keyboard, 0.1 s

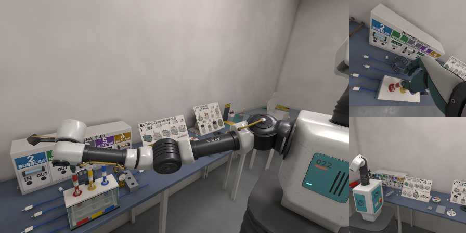R -373 427 543, -7 100 -2, -39 -1 92, 21, tips 15 29 125, 23 64 126, 6 65 125, -10 41 63, -22 39 58. Base. Camera 685, 2 33 95, 100 -7 0

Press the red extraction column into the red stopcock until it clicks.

> f4 ring 0 0 2 little 0 0 2
